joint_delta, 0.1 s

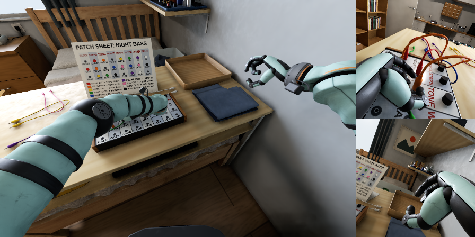R joints 35 70 -1 122 76 -54 62, 545 -240 1097, 44 52 -73, 83 6 55, 13, tips 14 22 91, 14 57 91, 5 37 62. L joints 99 13 -127 42 -141 130 -17, 619 241 864, 53 68 -50, 79 -62 0, 12, tips 14 -22 90, 14 -57 92, 5 -37 62. Torso joints 200. Base. Head -3 38. Camera 173 -6 1319, 67 -4 -74, -5 -100 1

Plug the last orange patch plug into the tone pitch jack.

R500500500500500500500501t500500499i500500500m500500500 L500500500499500500499498t500498501i500503500m500500500 B500500500 E500500
